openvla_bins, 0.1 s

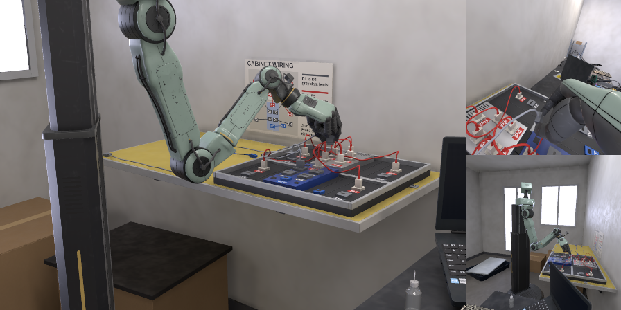R 294 -57 1751, 34 77 53, 84 1 -55, 9, tips 18 38 149, 21 77 150, 9 54 76, -13 52 67. Base. Camera 531, -2 -97 -24

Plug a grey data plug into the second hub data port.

119 135 122 140 136 126 0 128 128 128 128 128 128 128 128 128 128 128 128 128 128 128
